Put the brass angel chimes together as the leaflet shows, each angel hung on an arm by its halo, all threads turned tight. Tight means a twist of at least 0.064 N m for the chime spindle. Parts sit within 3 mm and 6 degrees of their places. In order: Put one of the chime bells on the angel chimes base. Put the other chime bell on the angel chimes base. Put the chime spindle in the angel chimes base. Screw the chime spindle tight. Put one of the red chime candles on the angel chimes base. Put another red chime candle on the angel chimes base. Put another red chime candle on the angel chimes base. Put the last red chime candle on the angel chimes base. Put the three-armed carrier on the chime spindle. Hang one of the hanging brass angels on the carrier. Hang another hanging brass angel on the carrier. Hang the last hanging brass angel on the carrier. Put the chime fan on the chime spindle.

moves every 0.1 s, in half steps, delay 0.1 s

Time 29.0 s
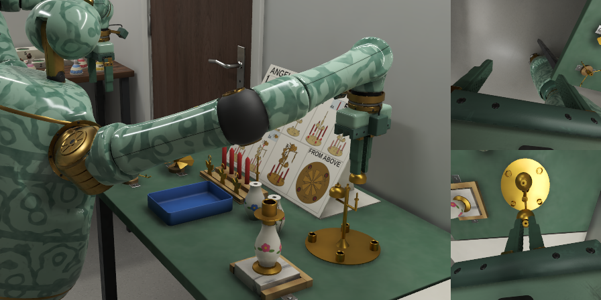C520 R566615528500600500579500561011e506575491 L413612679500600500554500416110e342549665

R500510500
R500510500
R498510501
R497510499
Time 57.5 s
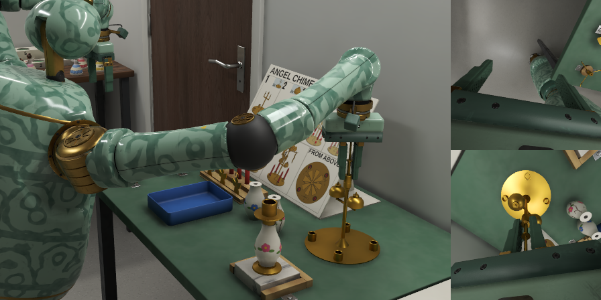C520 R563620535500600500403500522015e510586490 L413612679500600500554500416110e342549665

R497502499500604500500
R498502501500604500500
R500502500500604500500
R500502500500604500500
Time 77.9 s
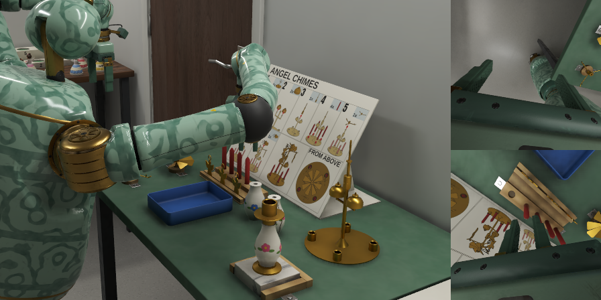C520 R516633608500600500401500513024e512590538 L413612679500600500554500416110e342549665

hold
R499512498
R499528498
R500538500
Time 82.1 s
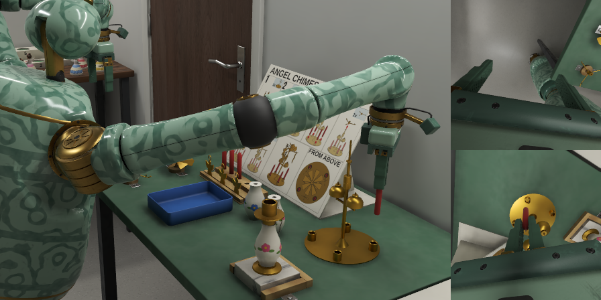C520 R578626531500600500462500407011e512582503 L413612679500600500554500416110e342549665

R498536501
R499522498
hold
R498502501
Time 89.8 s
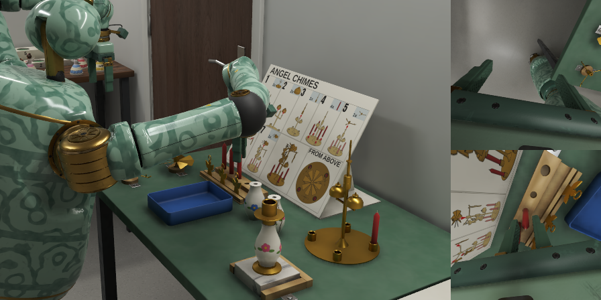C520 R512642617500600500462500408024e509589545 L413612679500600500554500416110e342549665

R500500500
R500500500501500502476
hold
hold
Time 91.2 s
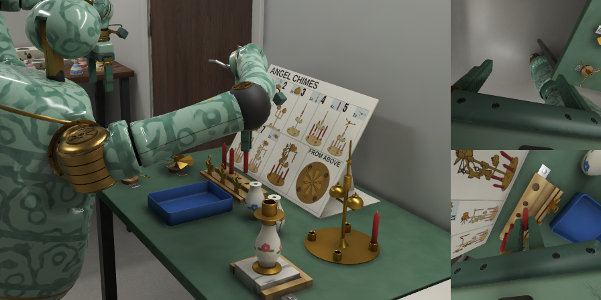C520 R517630604500600501476501403011e511582533 L413612679500600500554500416110e342549665

R543468408498474501500
R544472405498472501500
R544474405498472501500
R544476405498472501500
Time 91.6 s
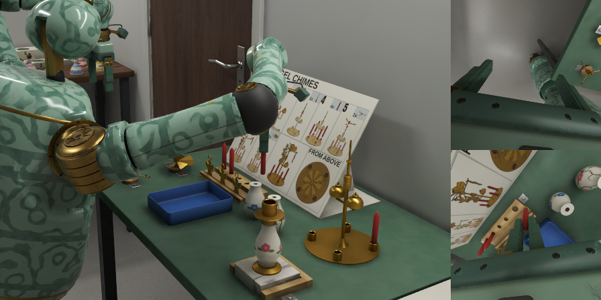C520 R526625587500600501494501400011e512579519 L413612679500600500554500416110e342549665

R544480405499474498500
R546484404499474498500
R546484404498472501500
R546486404498472501500
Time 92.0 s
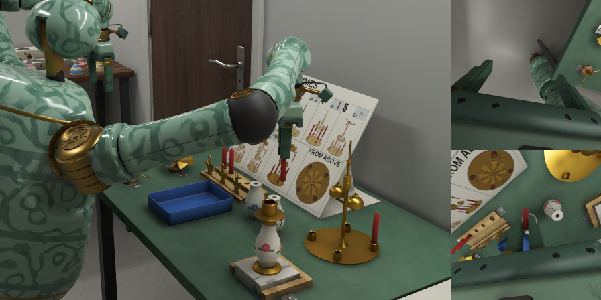C520 R536620564500600501517501402011e510577498 L413612679500600500554500416110e342549665

R546490404497474499500
R546496404499474498500
R546500404500472500500
R546506404498472501500
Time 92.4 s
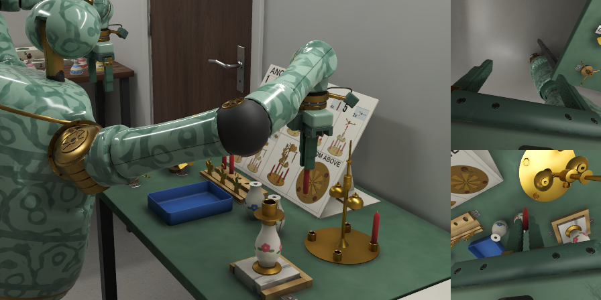C520 R546620543500600501537501407011e505578485 L413612679500600500554500416110e342549665

R545512407497474499500
R541522415499476498500
R536534425499478498500
R526540448497480499500
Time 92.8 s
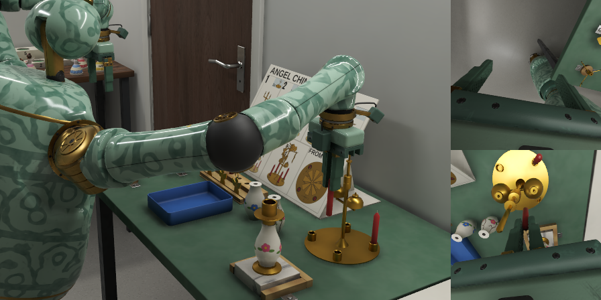C520 R555625524500600501554501416011e502582476 L413612679500600500554500416110e342549665

R515540467498486501500
R507532485500490500500
R502522493
R499510498500498500500
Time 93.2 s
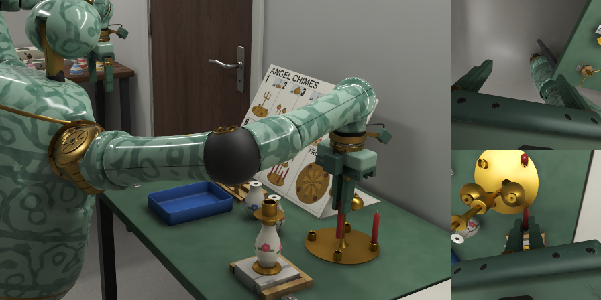C520 R557631520500600500561500420011e502585474 L413612679500600500554500416110e342549665

R498502501500498500500
hold
hold
R500500500
R500504500
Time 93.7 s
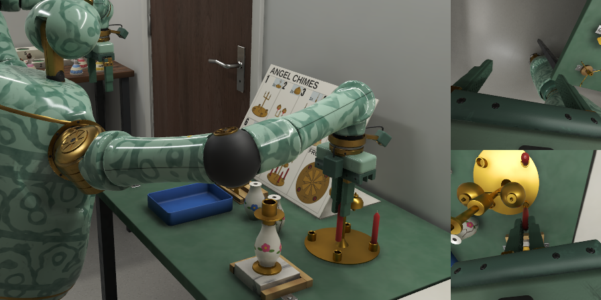C520 R557632520500600500561500421011e502586474 L413612679500600500554500416110e342549665

R501508502
R500508500
R500508500
R498510501
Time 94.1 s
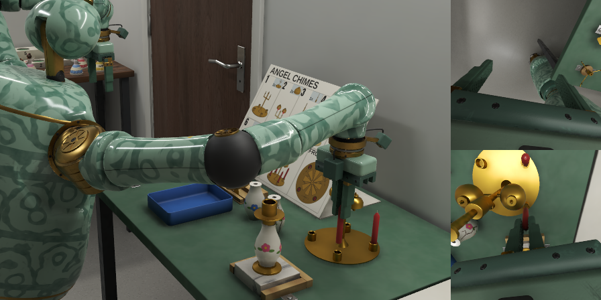C520 R557634520500600500561500421011e502586474 L413612679500600500554500416110e342549665

R498510501
R499510498
R499510498
R500510500
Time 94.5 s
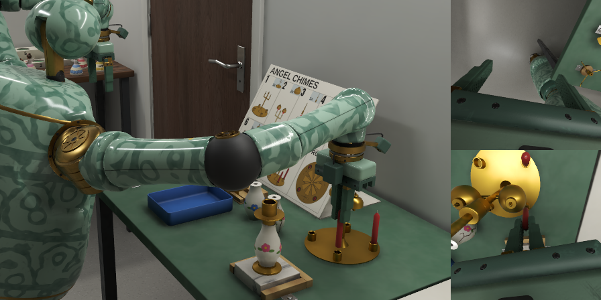C520 R557637520500600500561500421011e502588474 L413612679500600500554500416110e342549665

R500510500
R498510501
R497510499
R499508498
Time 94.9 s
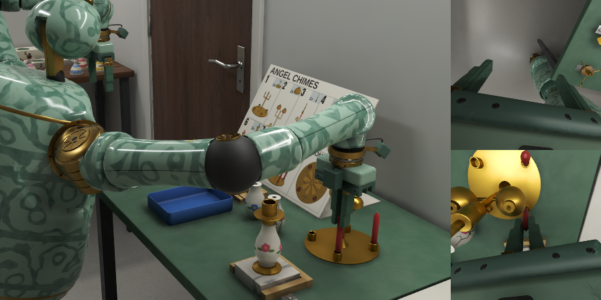C520 R557639520500600500561500421011e502588474 L413612679500600500554500416110e342549665

R500510500
R500510500
R500510500
R500510500
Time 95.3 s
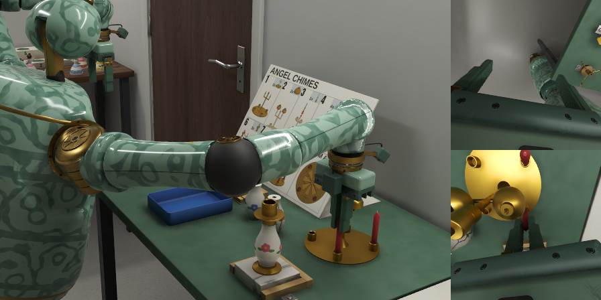C520 R557641520500600500561500421011e502589473 L413612679500600500554500416110e342549665

R498508501
R498504501
hold
hold
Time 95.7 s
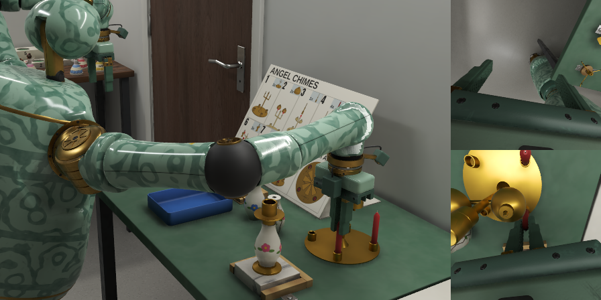C520 R557642520500600500561500421011e502590473 L413612679500600500554500416110e342549665

R500500500500500500500
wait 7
R500500500500500500510
R500500500500500500508
R500498500
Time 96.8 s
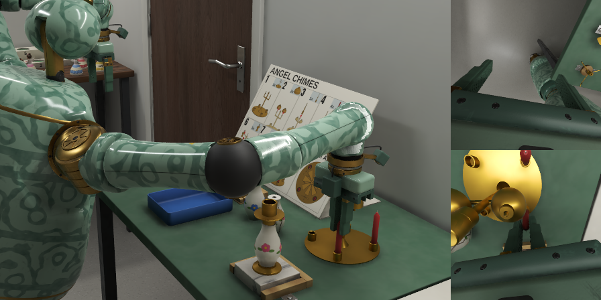C520 R557643520500600500561500421021e503590474 L413612679500600500554500416110e342549665

R497486499
R497472499502500499505
R499454498
R498438501
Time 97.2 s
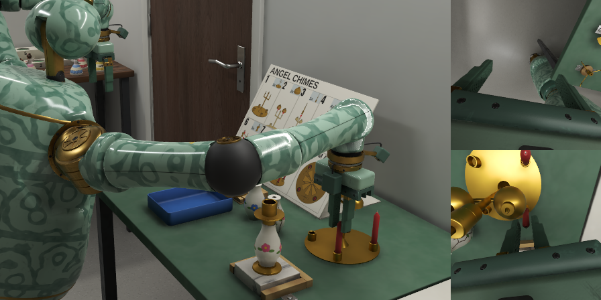C520 R557639520500600500561500421024e502588473 L413612679500600500554500416110e342549665

R481430518498494501500
R459432539498486501500
R443446559500480500500
R433464572500480500500
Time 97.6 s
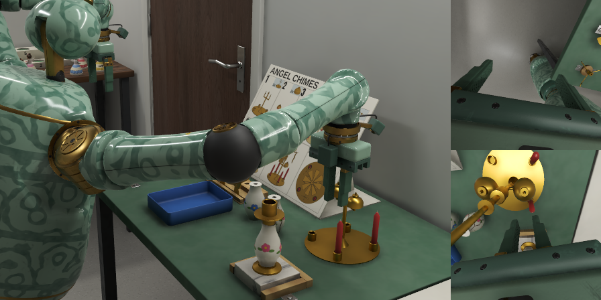C520 R552624526500600500567500426024e502582476 L413612679500600500554500416110e342549665

R432482581500480500500
R433490584501480502500
R434494588501480502500
R436498592501480502500
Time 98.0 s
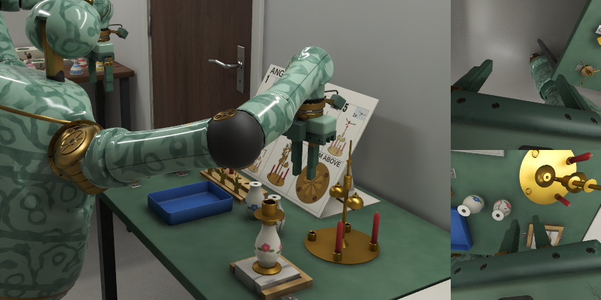C520 R537620543501600500577499436024e504579482 L413612679500600500554500416110e342549665

R441502594501480502500e518478561
R445506595501480502500e519482568
R447508598503480501500
R449510600503480501500
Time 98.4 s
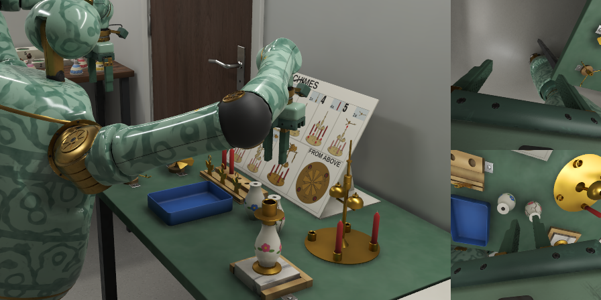C520 R527620561500600499585499447024e507575493 L413612679500600500554500416110e342549665

R454510600503480501500
R456512601500480500500
R461514602500480500500
R463516603503480501500
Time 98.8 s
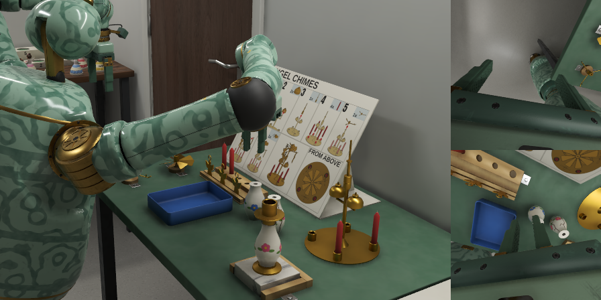C520 R516623586500600499593499462024e511574517 L413612679500600500554500416110e342549665

R467518606503480501500
R470520605503482501500
R475520601502482499500
R481520592502482499500
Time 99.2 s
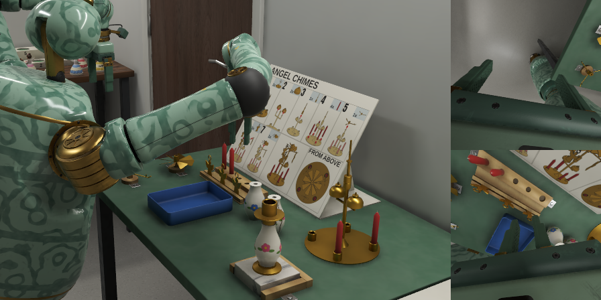C520 R509627608500600499597500476024e507575539 L413612679500600500554500416110e342549665

R488520577502486499500
R492520560502488499500
R496518540502492499500
R498514522503496501500
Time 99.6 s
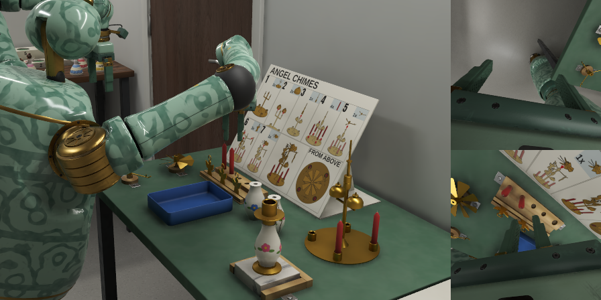C520 R507631623500600499599500486024e503578552 L413612679500600500554500416110e342549665

R499508509
R499502503502498499500
hold
hold
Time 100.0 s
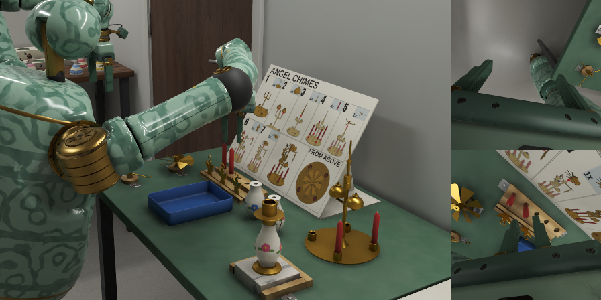C520 R507632625500600500599500488024e502579553 L413612679500600500554500416110e342549665

R500514500
R500530500
R500540500
R499540498
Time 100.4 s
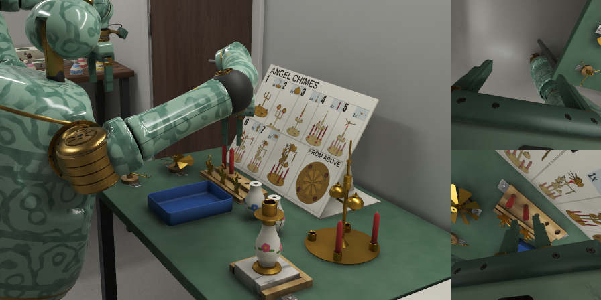C520 R507636625500600500599500488024e503581553 L413612679500600500554500416110e342549665

R499530498
R500516500
R500506500
hold
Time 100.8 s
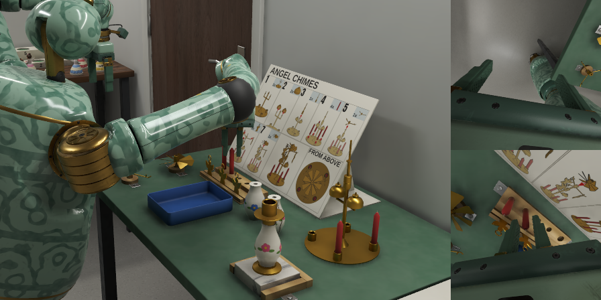C520 R507642625500600500599500488024e504585553 L413612679500600500554500416110e342549665

R499498498500502500476
hold
hold
hold
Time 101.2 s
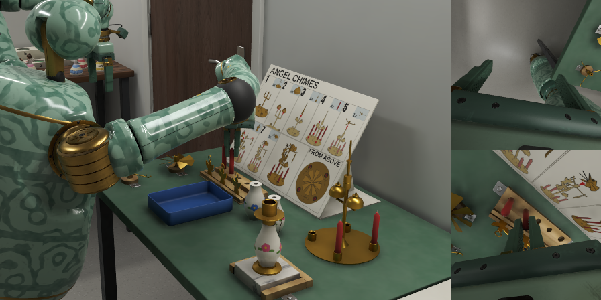C520 R507642625500600500599500487011e504585553 L413612679500600500554500416110e342549665

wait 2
R499484498
R500468496
R515460482500502500500
R531460463500504500500
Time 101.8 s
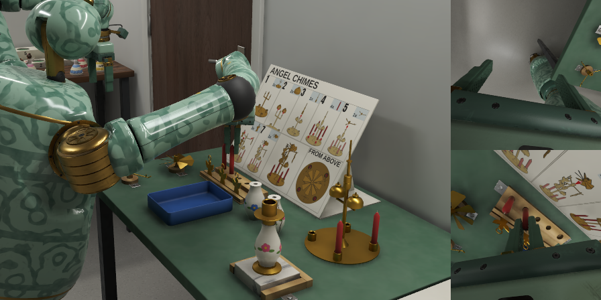C520 R507639625500600500599500487011e504583553 L413612679500600500554500416110e342549665

R548466440500506500500
R562472424500508500500
R569480415500508500500
R570484412498508501500
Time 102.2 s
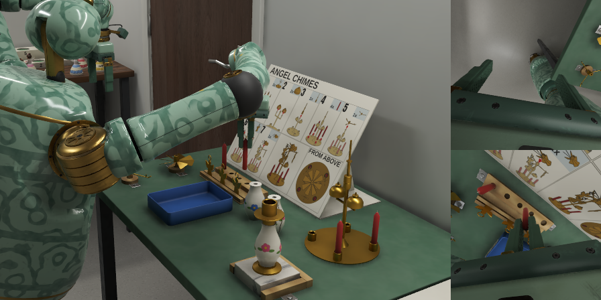C520 R519631611500600501598500482011e509578537 L413612679500600500554500416110e342549665

R570486412498508501500
R571488414500508500500
R571492414499510498500
R571494414497510499500
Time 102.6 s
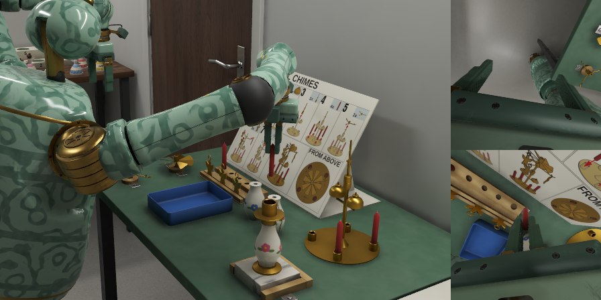C520 R534629592500600501597501476011e512577521 L413612679500600500554500416110e342549665

R571496414497508499500
R571498414500508500500
R570500412500508500500
R569500415499508498500
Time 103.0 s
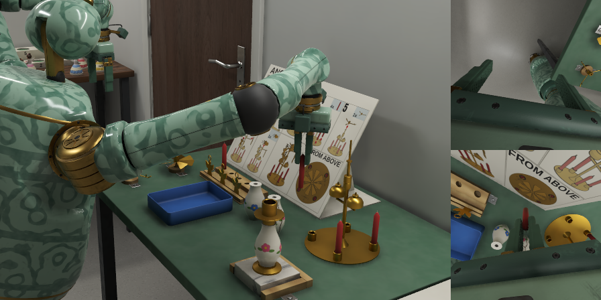C520 R548629575500600500596500470011e512578513 L413612679500600500554500416110e342549665

R565502421499508498500
R558506427499508498500
R550508439500506500500
R538510454500504500500
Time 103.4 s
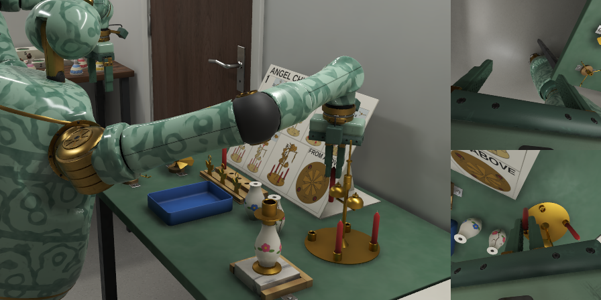C520 R562630558500600501594500465011e512580506 L413612679500600500554500416110e342549665

R524510472499504498500
R513510484
R505506492
hold
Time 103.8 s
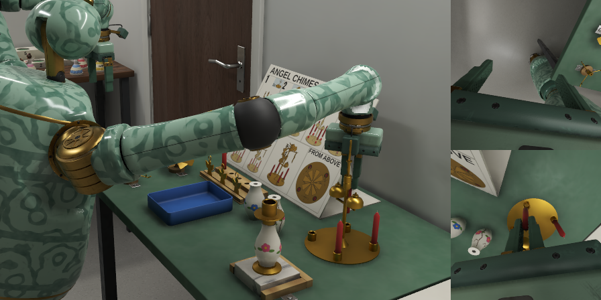C520 R568632550500600500593500462011e512582504 L413612679500600500554500416110e342549665

hold
hold
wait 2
R498502501
R498508501
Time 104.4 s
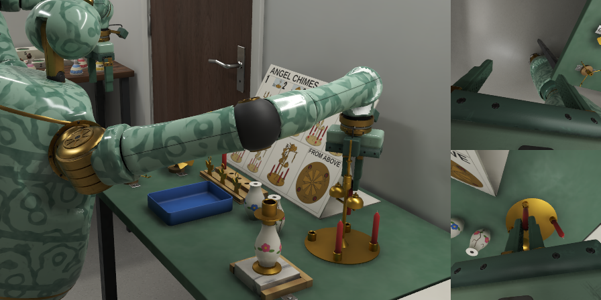C520 R568632550500600500593500462011e512582504 L413612679500600500554500416110e342549665

R497510499
R499510498
R500508500
R500508500
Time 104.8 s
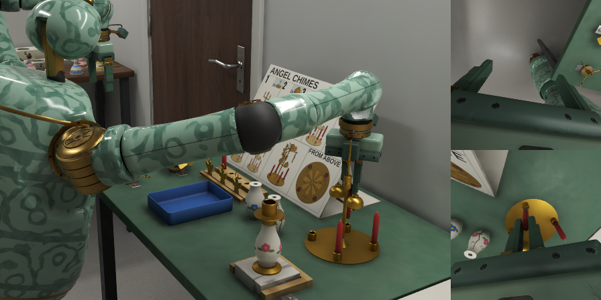C520 R568635550500600500593500462011e513583504 L413612679500600500554500416110e342549665

R500508500
R499510498
R497510499
R498510501
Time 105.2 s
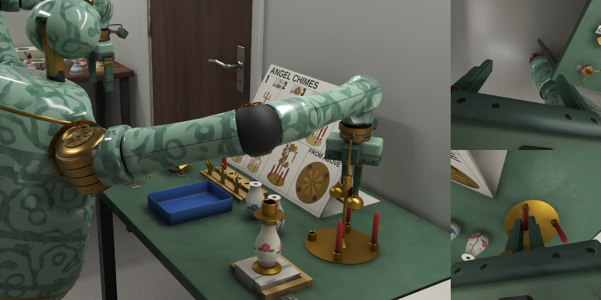C520 R568637550500600500593500462011e513584503 L413612679500600500554500416110e342549665

R500510500
R500510500
R497508499
R498510501
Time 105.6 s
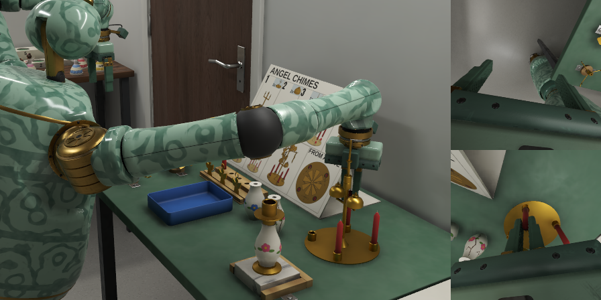C520 R568640550500600500593500462011e513585503 L413612679500600500554500416110e342549665

R500510500
R500510500
R500508500
R499508498
